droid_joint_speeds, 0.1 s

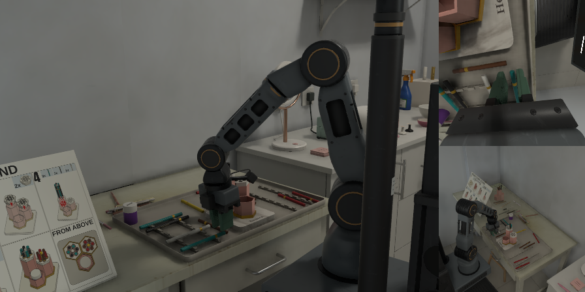R joints -23 7 129 -8 47 125, 364 109 48, -1 -12 -99, -99 11 0, 20. Torso joints 333. Base. Camera -386 956 537, 65 -72 -25, -75 -66 -2

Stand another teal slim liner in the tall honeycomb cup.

[0.00, 0.07, 0.03, -0.01, -0.10, 0.02, 0.79, 0.000, 0.000, 0.000, 0.00]
